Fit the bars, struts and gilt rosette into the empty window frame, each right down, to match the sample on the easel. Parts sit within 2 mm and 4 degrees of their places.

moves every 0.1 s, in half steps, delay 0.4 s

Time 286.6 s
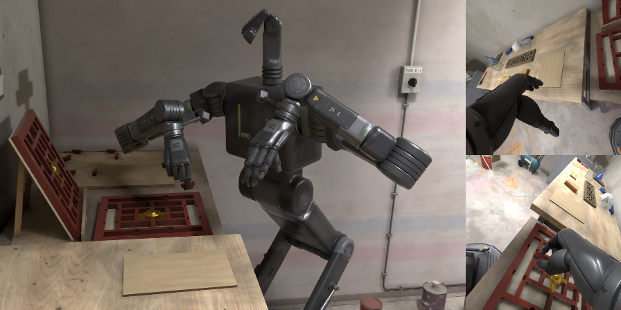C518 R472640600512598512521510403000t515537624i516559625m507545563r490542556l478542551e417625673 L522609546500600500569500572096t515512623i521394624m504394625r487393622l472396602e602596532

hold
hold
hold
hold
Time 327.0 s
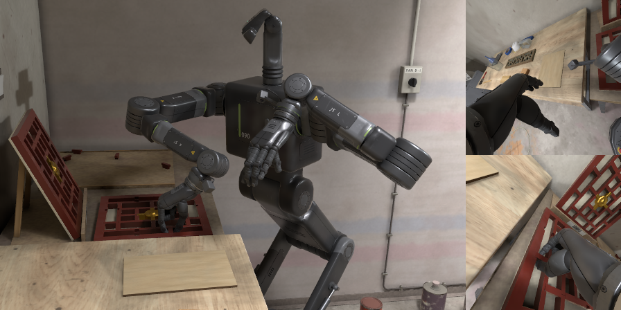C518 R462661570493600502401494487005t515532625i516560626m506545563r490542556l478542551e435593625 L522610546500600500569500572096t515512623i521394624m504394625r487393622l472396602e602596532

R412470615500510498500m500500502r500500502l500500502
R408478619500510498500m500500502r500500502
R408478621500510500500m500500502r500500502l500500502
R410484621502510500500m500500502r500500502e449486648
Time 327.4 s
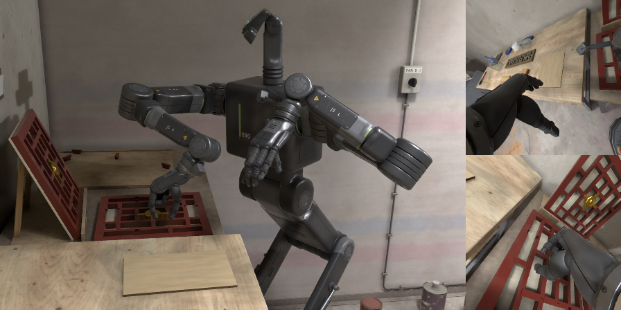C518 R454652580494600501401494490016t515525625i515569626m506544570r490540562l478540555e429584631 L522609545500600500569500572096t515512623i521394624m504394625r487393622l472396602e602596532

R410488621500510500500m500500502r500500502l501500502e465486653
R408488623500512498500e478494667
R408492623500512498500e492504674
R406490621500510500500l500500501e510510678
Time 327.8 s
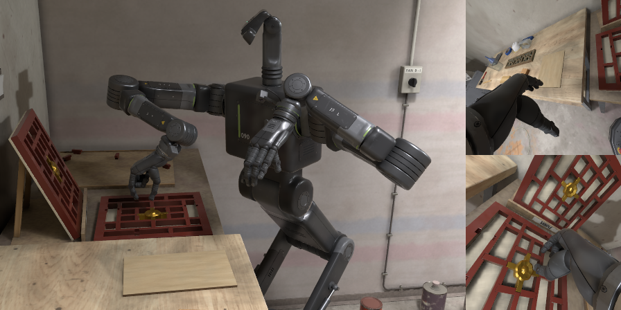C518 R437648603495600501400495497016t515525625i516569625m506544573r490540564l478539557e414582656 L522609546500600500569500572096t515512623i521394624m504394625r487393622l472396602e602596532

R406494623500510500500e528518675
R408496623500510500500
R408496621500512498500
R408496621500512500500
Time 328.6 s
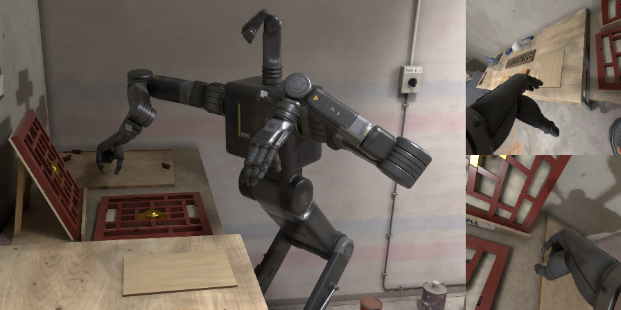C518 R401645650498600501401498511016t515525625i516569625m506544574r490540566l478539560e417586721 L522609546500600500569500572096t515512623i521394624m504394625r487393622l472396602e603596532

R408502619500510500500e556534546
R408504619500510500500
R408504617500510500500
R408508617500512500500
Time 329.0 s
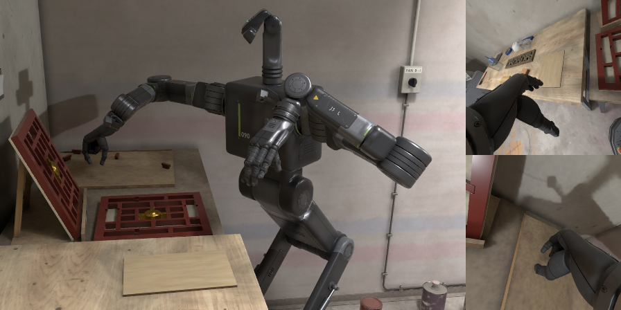C518 R383645673498600500402498518016t515525625i516569625m506544574r490540566l478539560e432593743 L522609546500600500569500572096t515512623i521394624m504394625r487393622l472396602e603596532

R408508617500512500500e510508506
R408512617500510500500
R410514613500510500500
R419520601500508502500
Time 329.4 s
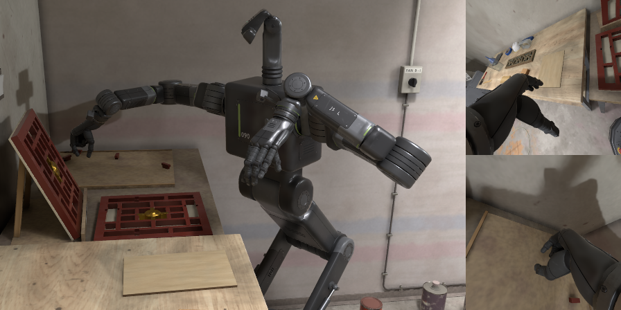C518 R365646697500600500403500524016t515525625i516569625m506544574r490540566l478539560e441598750 L522609546500600500569500572096t515512623i521394624m504394625r487393622l472396602e602596532

R431524584500508502500
R456530552
R477530525502504502500
R492520504
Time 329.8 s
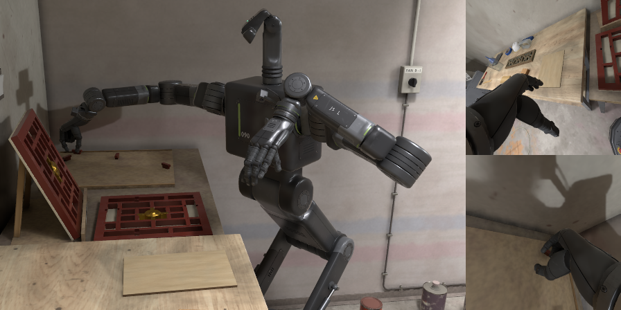C518 R348649720501600499405501531016t515525625i516569625m506544574r490540566l478539560e441598750 L522609546500600500569500572096t515512623i521394624m504394625r487393622l472396602e603596532

hold
hold
hold
hold
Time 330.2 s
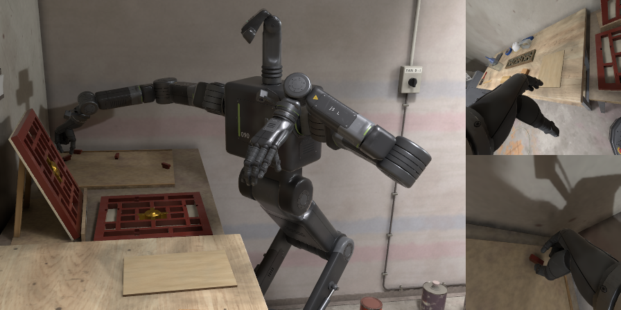C518 R340655730500600500406500534016t515525625i516569625m506544574r490540566l478539560e438596747 L522609546500600500569500572096t515512623i521394624m504394625r487393622l472396602e603596532

R500498496
R500498492
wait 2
R502498496
hold
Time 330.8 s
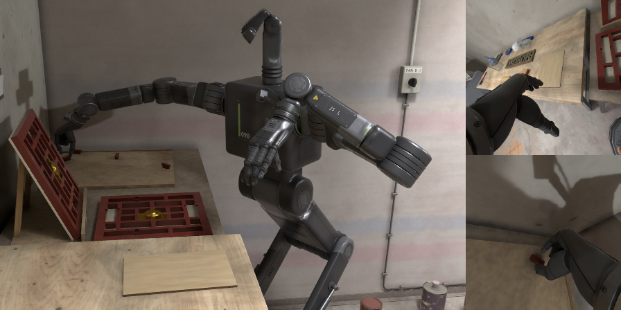C518 R339656730500600500406500534016t515525625i516569625m506544574r490540566l478539560e437596747 L522609546500600500569500572096t515512623i521394624m504394625r487393622l472396602e603596532

hold
R502512500500502500500t500504500i500499500
R504524502500504500500t500506500i500496500
R504526502
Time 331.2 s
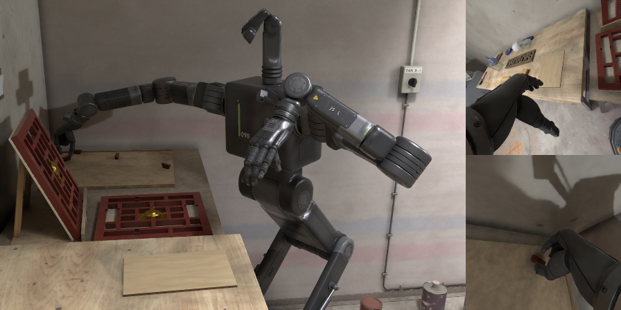C518 R339656729500600500406500534016t515525625i516569625m506544574r490540566l478539560e437596747 L522609546500600500569500572096t515512623i521394624m504394625r487393622l472396602e603596532

R502514500t500505500i500496500
Rt500505500i500496500
R502500498t500505500i500496500
Rt500505500i500496500
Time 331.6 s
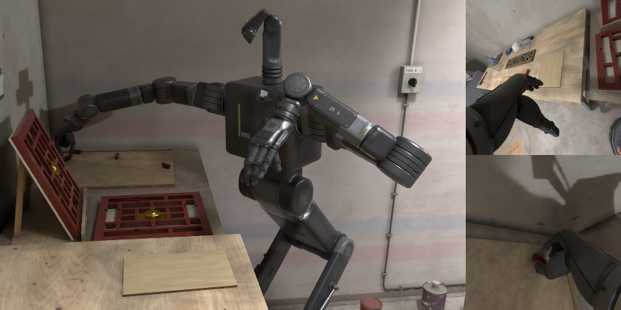C518 R340658730500600500406500535012t515528625i516567625m506544574r490540566l478539560e437596747 L522609546500600500569500572096t515512623i521394624m504394625r487393622l472396602e603596532

Rt500505500i500496500
Rt499505500i500496500
Rt500504499i500497499
Rt500508496i501492497m500500498r500501498l501500498
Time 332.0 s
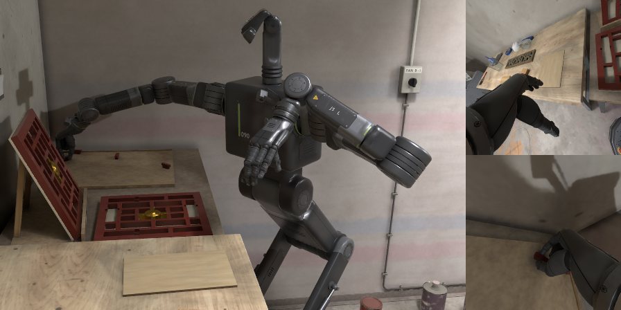C518 R340660730500600500407500536004t516534625i516562625m506544574r490540566l478539560e437596747 L522609546500600500569500572096t515512623i521394624m504394625r487393622l472396602e603596532

Rt501513494i502488495m500500497r500500497
R500494498t501512495m500500497l501500497
R500486498m500500497r500500497
R500470498m500500497r500500497l501500498
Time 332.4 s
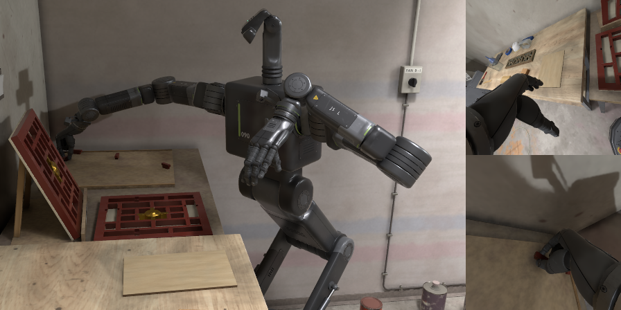C518 R340660730500600500407500536000t515537625i515561626m506544574r490540566l478539560e437596747 L522609546500600500569500572096t515512623i521394624m504394625r487393622l472396602e603596532

R504456492500498500500m500500497r500500497l500500498e508510506
R521446461500484498500
R540446429502468498500m500500497r500501497l500500498
R557454400504454496500
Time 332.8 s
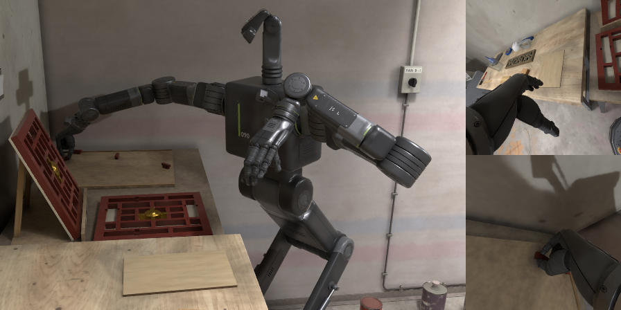C518 R340660730500600500407500536000t515538624i516559625m507544571r490540563l479539557e437596747 L522609546500600500569500572096t515512623i521394624m504394625r487393622l472396602e603596532

R566464386506448496500m500500497r500501497l500501498
R570476376506444496500e510508506
R572482373504442498500t502512496m500500497r500501498l500501498
R572486373504442498500
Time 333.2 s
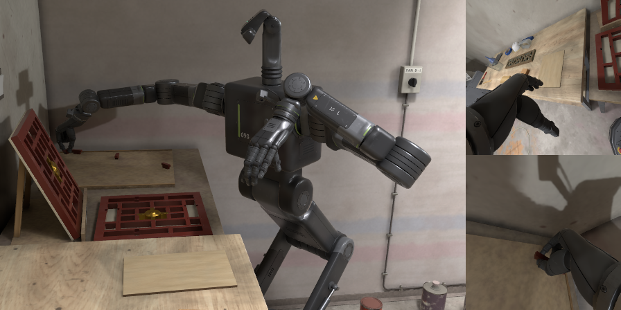C518 R343651724500600500404500527000t515538624i516560625m507544568r490540560l479540554e440598749 L522609546500600500569500572096t515512623i521394624m504394625r487393622l472396602e603596532

R574488371504442498500
R574492371506442496500m500501499r499502499l500501499
R574492371506440498500
R574496373506440498500
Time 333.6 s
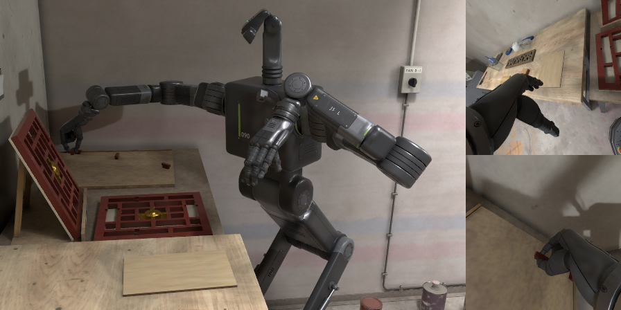C518 R356645701501600504400501491000t515538624i516560625m507544564r490541557l478541552e442599751 L522609546500600500569500572096t515512623i521394624m504394625r487393622l472396602e603596532

R572496375504442500500
R574498373504442500500
R574498373504442502500
R574502373504442502500
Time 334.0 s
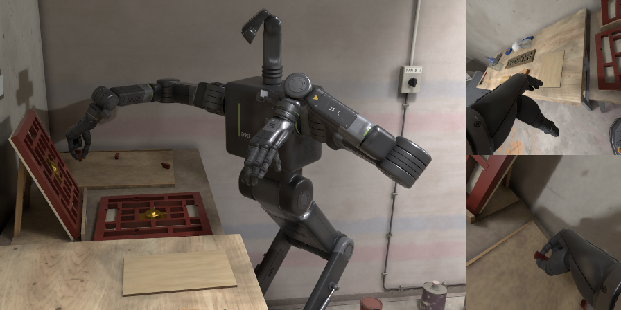C518 R371644677499600509411504454000t515538624i516560625m507545562r490543556l478542551e438596748 L522609546500600500569500572096t515512623i521394624m504394625r487393622l472396602e603596532

R572504377504442502500
R574506377504442502500e445468420 Le498500500
R574508377502442502500e447464408
R572510377502444504500e449464400
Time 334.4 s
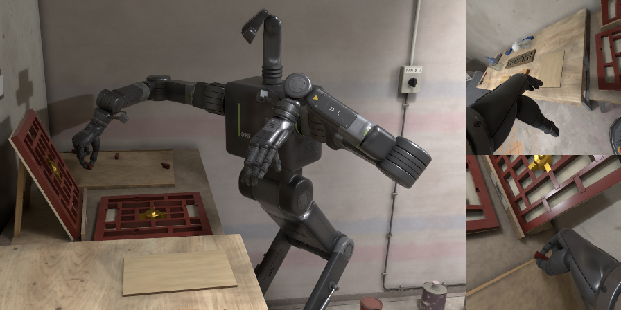C518 R385643653495599511436505423000t516538624i516559625m507545562r489543555l478542550e430592740 L522609546500600500569500572096t515512623i521394624m504394625r487393622l472396602e603596532

R570516382502446504500e454476394
R566522390502448504500e462482393
R559528406500454502500
R540534437500470502500
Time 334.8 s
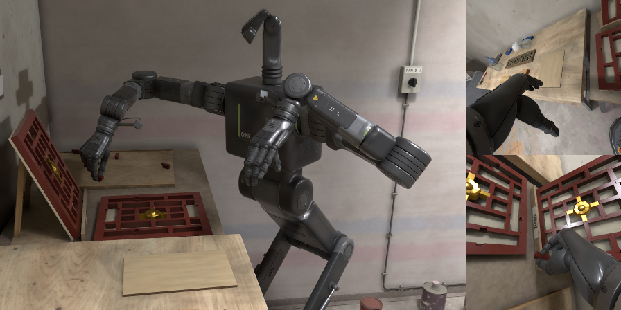C518 R399645629488599511470507405000t516538624i516559625m507545562r489543555l478542550e419586724 L522609546500600500569500572096t515512623i521394624m504394625r487393622l472396602e602596532

R521536467498484502500
R506524492
R500510500
hold
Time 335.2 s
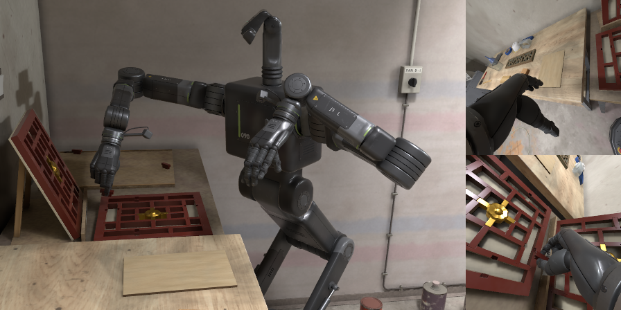C518 R411649608483598508505509401000t516538624i516559625m507545562r489543555l478542550e411582704 L522609546500600500569500572096t515512623i521394624m504394625r487393622l472396602e602596532

hold
hold
hold
hold
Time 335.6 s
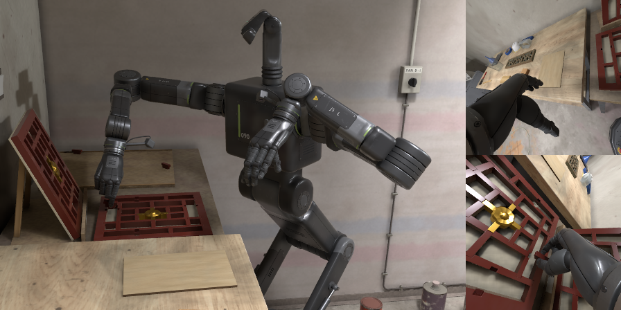C518 R414654603481598507512509401000t516538624i516559625m507545562r489543555l478542550e410584699 L522609546500600500569500572096t515512623i521394624m504394625r487393622l472396602e602596532

R500498504
R500498506
hold
hold
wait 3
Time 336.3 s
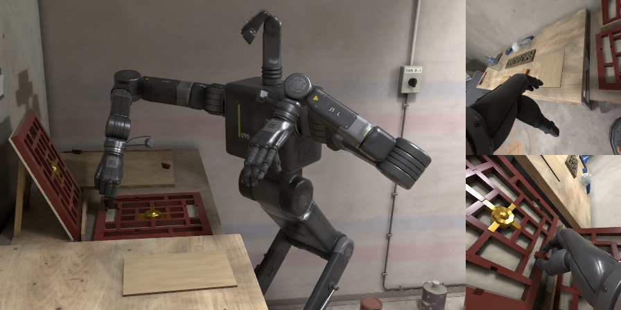C518 R414654604481598506511508401000t516538624i516559625m507545562r489543555l478542550e410584699 L522609546500600500569500572096t515512623i521394624m504394625r487393622l472396602e602596532

hold
R504500504504500500500
R506504506506498500500
R504510506
R502514504
R504512504
R506508502500500496500
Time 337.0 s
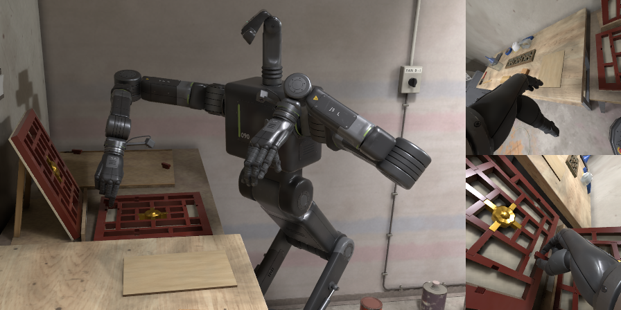C518 R414654604481598508511510401000t516538624i516559625m507545562r489543555l478542550e410584699 L522609546500600500569500572096t515512623i521394624m504394625r487393622l472396602e602596532

R502510502502502488500
R496512500503502478500
R494512500503502476500
R496508498503502482500
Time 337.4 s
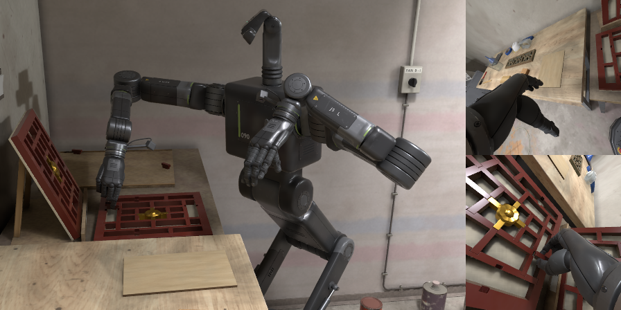C518 R415657605482598509512511401000t516538624i516559625m507545562r489543555l478542550e410585699 L522609546500600500569500572096t515512623i521394624m504394625r487393622l472396602e602596532

R500504496502502490500
R502500494500500494500
R502502494494494496500
R502502496488490494500
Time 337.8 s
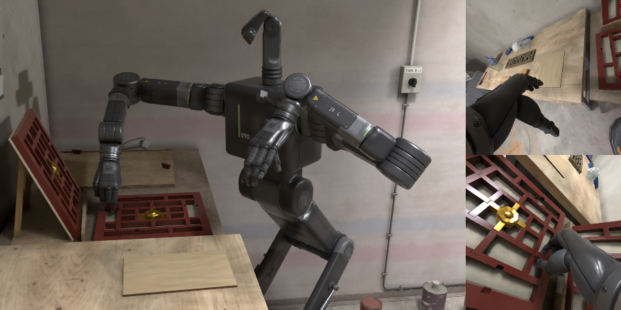C518 R415659605495599511513511401000t515538624i516560625m507545562r489543555l478542550e410586698 L522609546500600500569500572096t515512623i521394624m504394625r487393622l472396602e602596532

R500502504482494495500
R498500510478500495500
R498502512480504497500
R500502510486504498500
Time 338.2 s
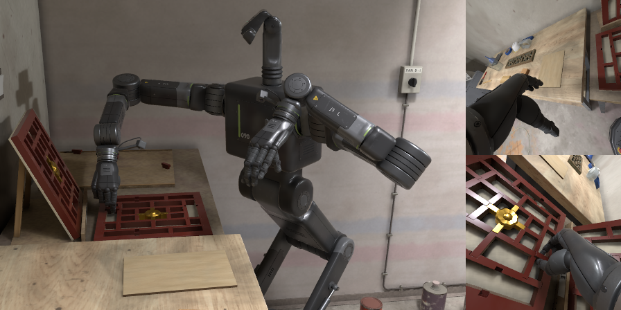C518 R415660604499600509515509402000t515537624i516559624m507545562r489543555l478542550e409587697 L522609546500600500569500572096t515512623i521394624m504394625r487393622l472396602e602596532

R500504504490500500500
R500506498494494502500
R500508498e500502496
R500504498498496500500e500498498
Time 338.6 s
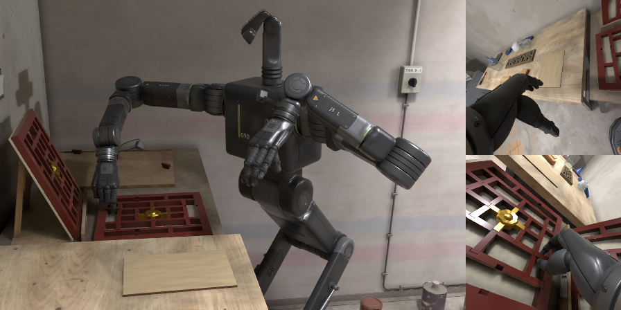C518 R415660605502600496515496401000t515538624i516560625m507545562r489543555l478542550e411590704 L522609546500600500569500572096t515512623i521394624m504394625r487393622l472396602e602596532

R500502500e500498500
Re500502500
hold
hold
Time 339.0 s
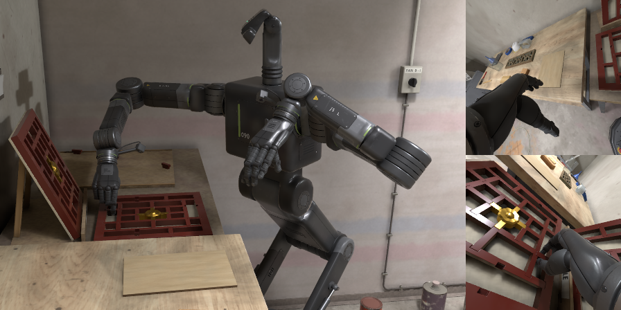C518 R415661604501600493518493402000t516538624i516560625m507545562r489543555l478542550e411592705 L522609546500600500569500572096t515512623i521394624m504394625r487393622l472396602e602596532

hold
Rt500505498i501494498
R502498500t499500500i500500501
Rt500499500i500501500
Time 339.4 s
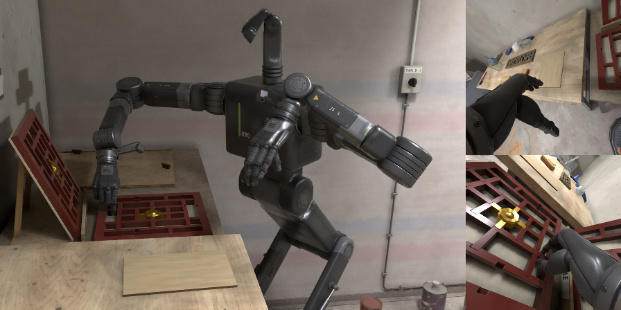C518 R415661604501600492518492402000t516538624i516560625m507545562r489543555l478542550e411591705 L522609546500600500569500572096t515512623i521394624m504394625r487393622l472396602e603596532

Rt500499500i500501500
R500498500t501498500i500502499
R500492502t501497500i500503500
R500474504500498500500t500490500i500507500m500499504r500498504l501499503
R502454514500492500500l500499503
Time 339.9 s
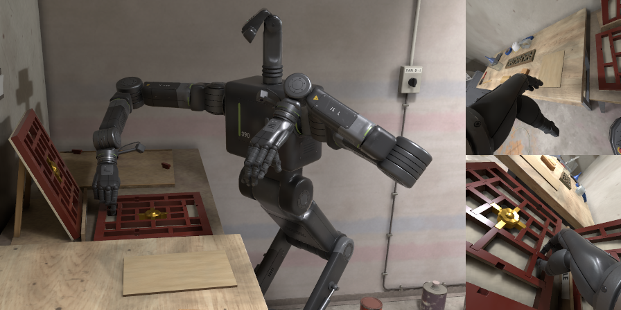C518 R415661604501600492518492402001t515537624i516561625m507545562r489543555l478542550e411591705 L522609546500600500569500572096t515512623i521394624m504394625r487393622l472396602e603596532

R509442542500476500500i499503500m500500506r500498507l501498506
R519444575502456502500m499500506r500500504l500499503
R524454601502440502500m499500506r500500504
R528466611502434500500m500499504l500500502
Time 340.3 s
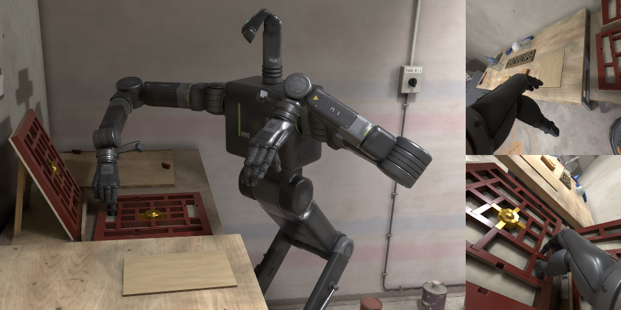C518 R415660605501600492519492402007t516532624i516565625m507545563r490543556l478541551e411591706 L522609546500600500569500572096t515512623i521394624m504394625r487393622l472396602e603596532

R528476613504432500500m500500503r500500502
R528482615504430500500r500500502
R528486613504430500500l501500502
R528488613504430500500m500500501r500499501
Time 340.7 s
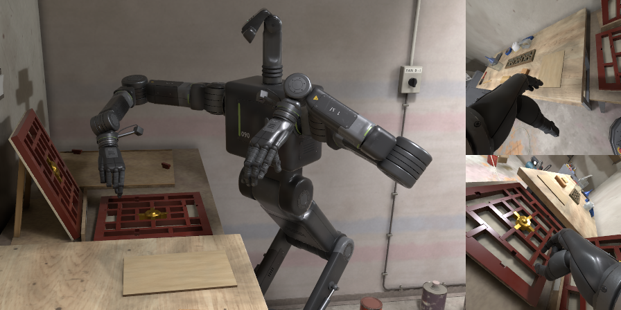C518 R417650617502600493542493410015t515526624i515569625m506544571r490541563l478540556e415590716 L522609546500600500569500572096t515512623i521394624m504394625r487393622l472396602e603596532

R528492615504430500500
R528494615502430502500
R528498615502430502500
R528498613502430502500
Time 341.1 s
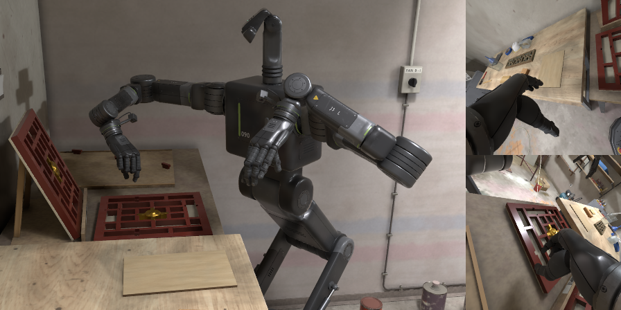C518 R423646639503600496578495437015t515526624i515569625m506544573r490541565l478540558e420591727 L522609546500600500569500572096t515512623i521394624m504394625r487393622l472396602e603596532

R526502615504430502500
R528502615504430502500e542510547
R528506615504432502500e550514550 Le494510496
R528508615502432502500e556514552
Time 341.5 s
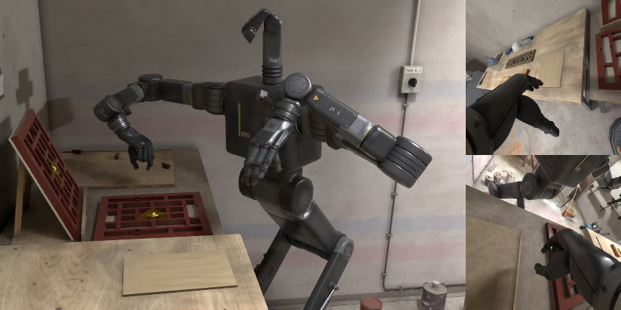C518 R428645661503600497598497479015t515526624i515569625m506543574r490540566l479540559e426591735 L522609546500600500569500572096t515512623i521394624m504394625r487393622l472396602e603596532

R526512613500430502500
R528518613502430502500e574492553
R526524603502438502500e576478549
R521530587502448502500e567462538
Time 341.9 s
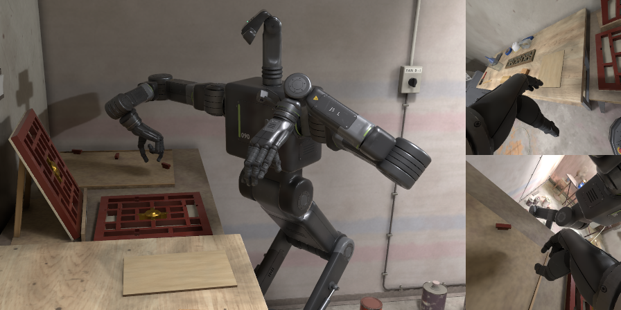C518 R433645683502600499597498524015t515526624i515569625m506543574r490540566l479540559e434593745 L522610546500600500569500572096t515512623i521394624m504394625r487393622l472396602e602597532

R514536556502466500500e539462519
R507536530502480500500e514468506
R500524508
hold
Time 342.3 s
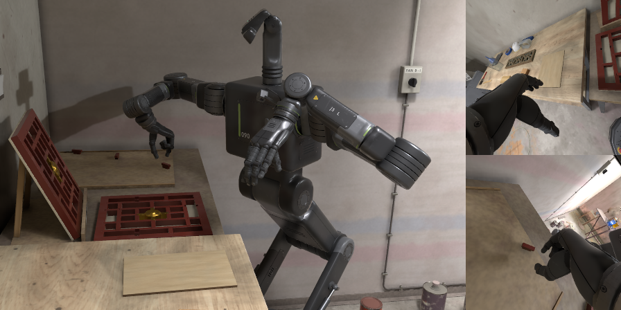C518 R439649705500600499577500564015t515526624i515569625m506543574r490540566l479540559e448592756 L522609546500600500569500572096t515512623i521394624m504394625r487393622l472396602e602597532

hold
hold
hold
hold
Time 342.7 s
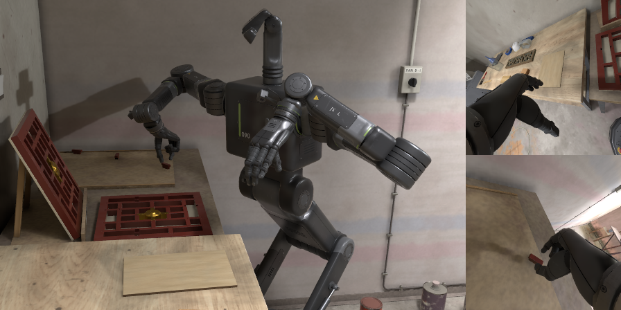C518 R441655713501600499565500576015t515526624i515569625m506543574r490540566l479540559e453586758 L522609546500600500569500572096t515512623i521394624m504394625r487393622l472396602e602597532

hold
R498500496
hold
hold
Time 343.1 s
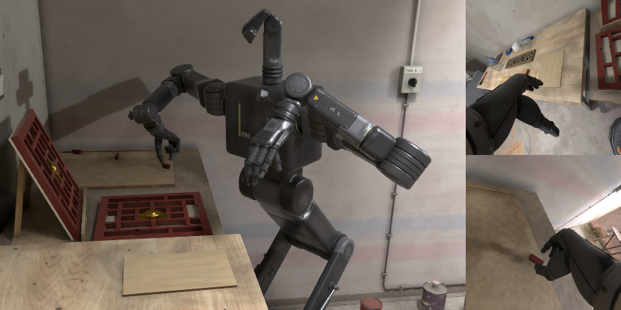C518 R440656713500600500565500576015t515526624i515569625m506543574r490540566l479540559e453586758 L522609546500600500569500572096t515512623i521394624m504394625r487393622l472396602e602597532

hold
R498514496t500503500i500496500e490492494
R496528496502502502500e480486487
R496528496t500503500
R496516498t500503500i501496500
R498506498i501496500
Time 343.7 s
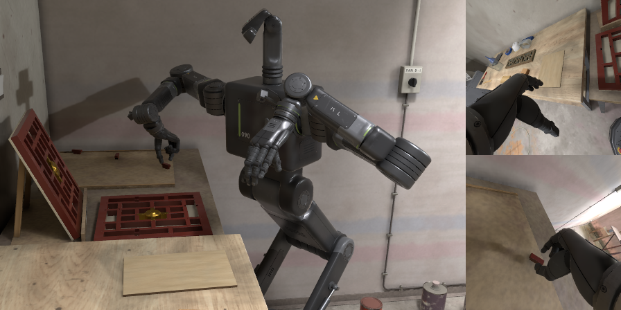C518 R440656713500600500565500576015t515526624i515569625m506543574r490540566l479540559e453586758 L522609546500600500569500572096t515512623i521394624m504394625r487393622l472396602e602597532

Rt499503500i500496500
Rt500503500i500496500
Ri500496500
Rt500503500i500496500
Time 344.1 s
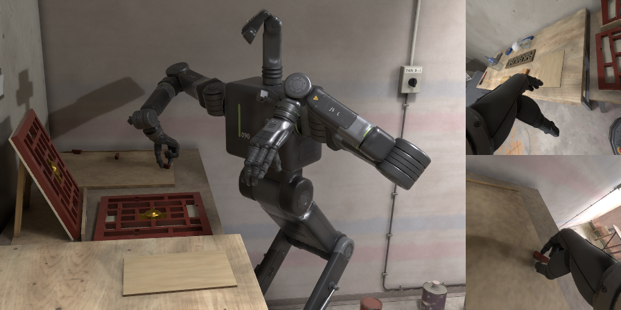C518 R440660712499600501566500575010t515529624i515565625m506543574r490540566l479540559e450584756 L522609546500600500569500572096t515512623i521394624m504394625r487393622l472396602e602597532

Rt500503500i501496500
Rt500501500i500501500
Rt500503499i501496498
R500494498t500508498i501491497m500500497r500500497l500500498
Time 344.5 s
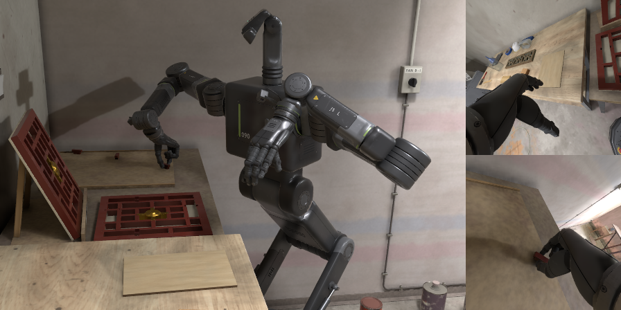C518 R440661712499600500566500575004t515533624i516559625m506543574r490540566l479540559e450584756 L522609546500600500569500572096t515512623i521394624m504394625r487393622l472396602e602597532

R500486498t501511496i502487495
R500470498i502489496m500500497r500500497l501500497
R498456492t502512496i502489496m500500497r500500497e506482502
R495444462498508498500m500500497l501501498e479482485
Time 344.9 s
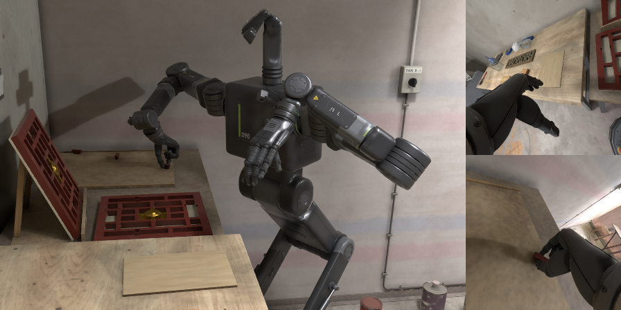C518 R440661712499600500566500575002t515534624i516558625m506544574r490540566l479540559e450584756 L522609546500600500569500572096t515512623i521394624m504394625r487393622l472396602e602597532

R489440426496518498500m500500497r500500497l500500498
R484450390492526498500m500500497l500500498
R480464373492530498500m500500497r500501497l500500498
R481476361490534496500
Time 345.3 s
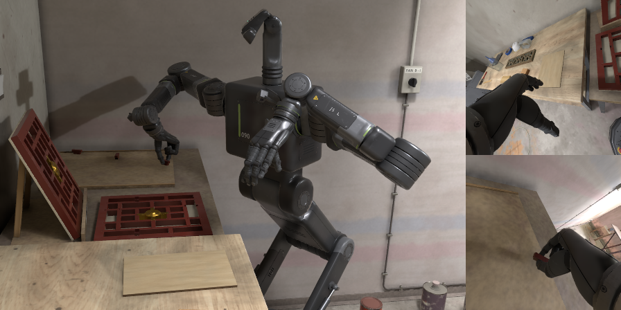C518 R440656712499600500566500575001t515534624i517556625m506544571r490540562l479540556e451583757 L522609546500600500569500572096t515512623i521394624m504394625r487393622l472396602e602597532

R481482359490534498500m500500497r500501498l500501498
R483488358490534498500
R483494357490534500500
R483500357490536500500m500501498r500501499l500501499
